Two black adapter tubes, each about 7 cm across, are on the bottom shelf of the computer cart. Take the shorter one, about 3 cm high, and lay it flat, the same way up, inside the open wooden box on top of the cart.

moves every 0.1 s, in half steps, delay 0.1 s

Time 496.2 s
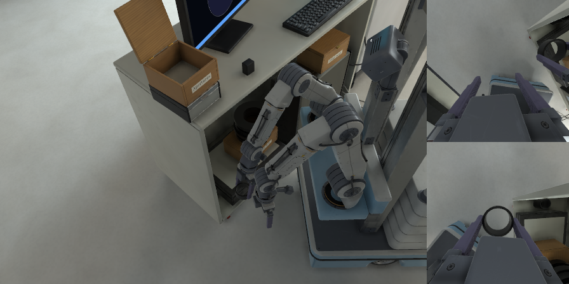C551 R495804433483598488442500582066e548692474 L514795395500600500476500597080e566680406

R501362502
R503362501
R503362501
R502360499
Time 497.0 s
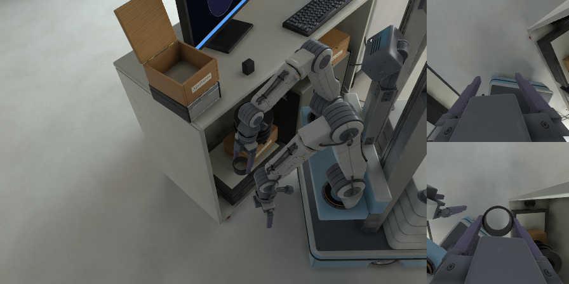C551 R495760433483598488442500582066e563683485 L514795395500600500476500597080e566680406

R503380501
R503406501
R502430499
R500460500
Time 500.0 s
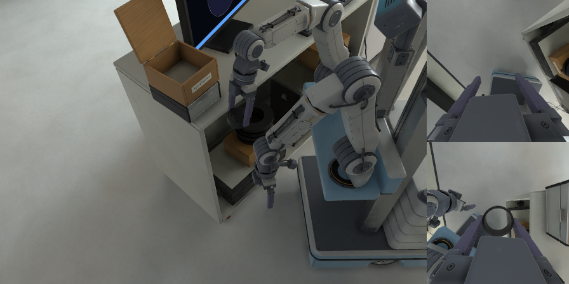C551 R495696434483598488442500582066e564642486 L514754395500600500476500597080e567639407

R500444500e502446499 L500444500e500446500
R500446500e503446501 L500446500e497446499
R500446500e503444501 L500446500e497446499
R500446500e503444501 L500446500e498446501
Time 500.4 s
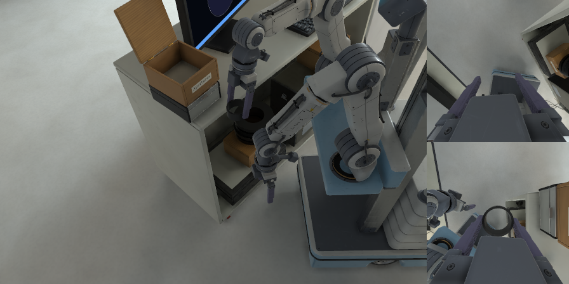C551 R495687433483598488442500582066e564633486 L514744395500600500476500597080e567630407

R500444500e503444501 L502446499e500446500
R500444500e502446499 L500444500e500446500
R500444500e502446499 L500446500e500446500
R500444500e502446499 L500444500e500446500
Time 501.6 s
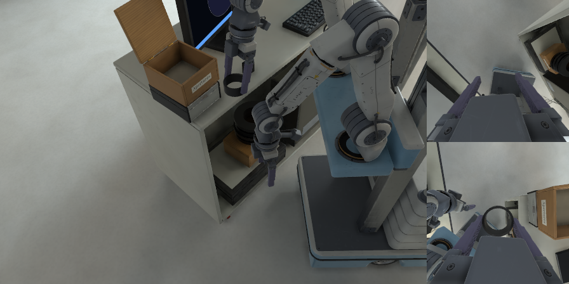C551 R495663433483598488442500582066e564607486 L514720395500600500476500597080e566605406

hold
hold
hold
hold
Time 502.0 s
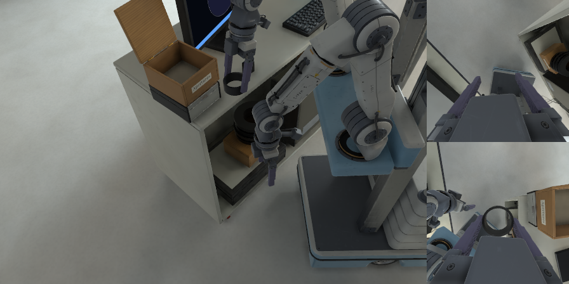C551 R495663433483598488442500582066e564607486 L514720395500600500476500597080e566605406

R487498516501504502500
R468498532501508502500
R445498557500512500500
R428498572500516500500
R416498586500518500500
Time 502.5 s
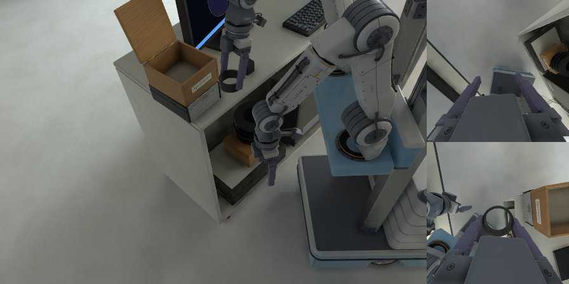C551 R489663439482598489446500584066e561608487 L514720395500600500476500597080e566605406

R408496593501520502500
R405496596501520502500
R404496599501520502500
R404496599500520500500
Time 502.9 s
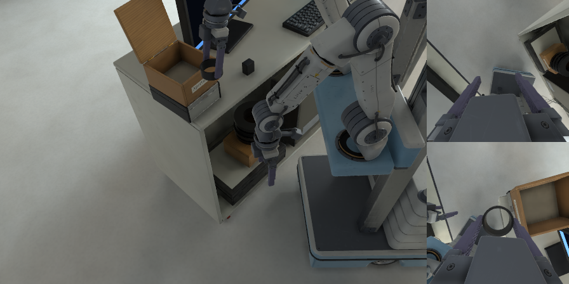C551 R474662455481598491456500590066e552611489 L514720395500600500476500597080e566605406

R404498599500520500500
R405504596501520502500
R410512592501520502500
R426536577501518502500
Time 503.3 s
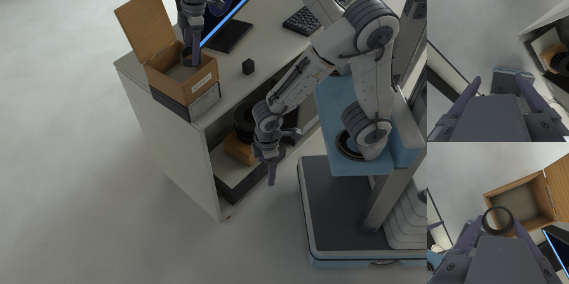C551 R458662471480598493467500594066e538618492 L514720395500600500476500597080e566605406

R442562560500514500500
R465584536
R481594518
R494596507
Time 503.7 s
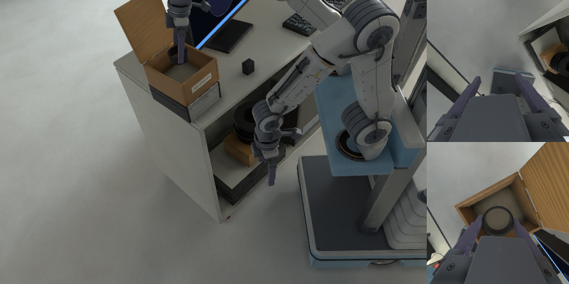C551 R448673481480598494474500597066e533622495 L514720395500600500476500597080e566605406

R498592501501500502500
R500578500
R502560499
R502542499
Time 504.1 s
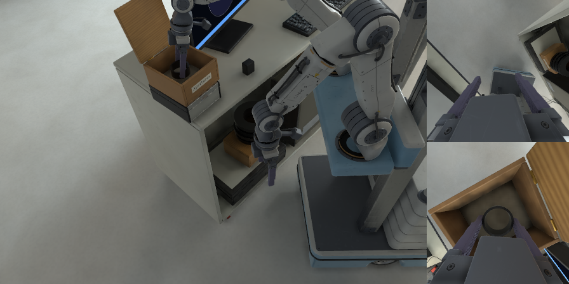C551 R448688481479598495474500597066e534621495 L514720395500600500476500597080e566605406

R500528500
R500516500
hold
R500502500
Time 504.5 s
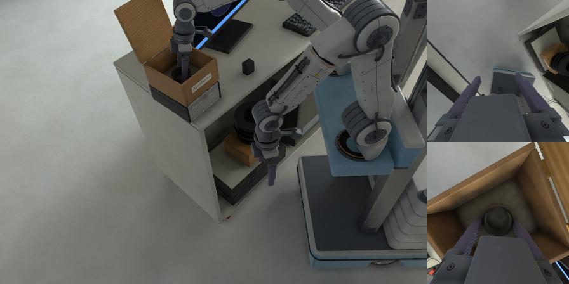C551 R448693481479598495474500597066e533622495 L514720395500600500476500597080e566605406

hold
hold
R500498500500500500514
hold
hold
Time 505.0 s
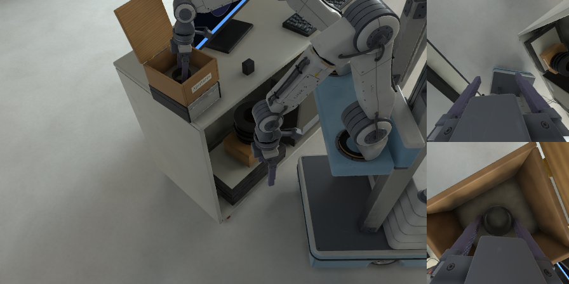C551 R448693481479598495474500597080e533622495 L514720395500600500476500597080e566605406

R500500500
R500490500
R500474500
R500448500
R500426500
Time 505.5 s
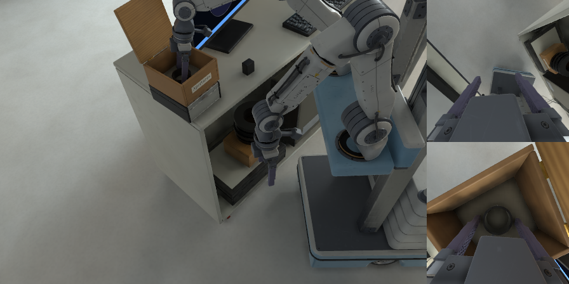C551 R448689481479598495474500597080e534621495 L514720395500600500476500597080e566605406

R502408499
R502398499
R512396502
R527402504
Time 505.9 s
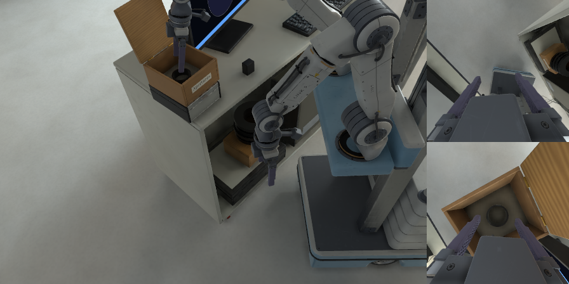C551 R448673481479598495474500597080e533622495 L514720395500600500476500597080e566605406

R549416508
R565436511
R569458511
R559474508
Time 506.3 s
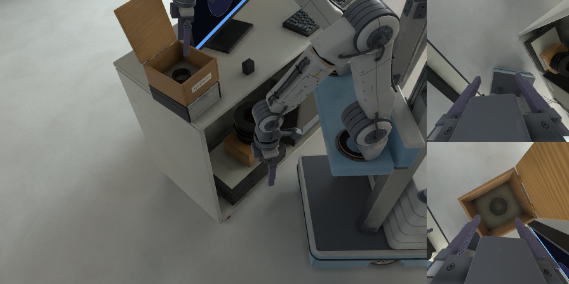C551 R457661483479598495474500597080e542616496 L514720395500600500476500597080e566605406

R541486505
R520494503
hold
hold
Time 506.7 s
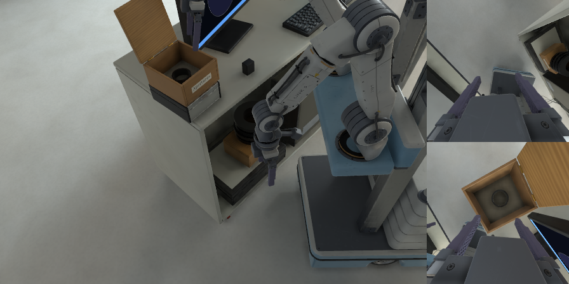C551 R463659484479598495474500597080e547612497 L514720395500600500476500597080e566605406

hold
hold
hold
hold
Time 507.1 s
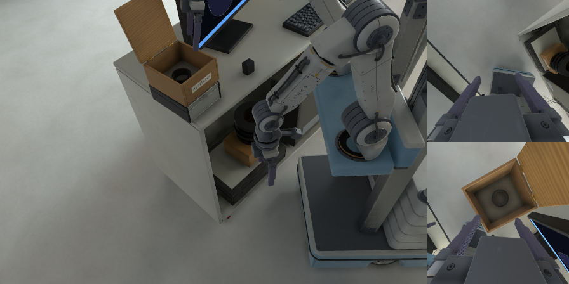C551 R463659484479598495474500597080e547612497 L514720395500600500476500597080e566605406

hold
hold
hold
hold
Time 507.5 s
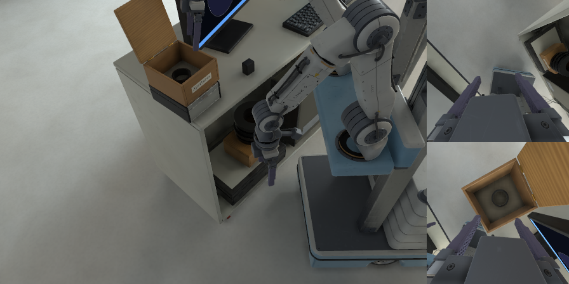C551 R463659484479598495474500597080e547612497 L514720395500600500476500597080e566605406

done
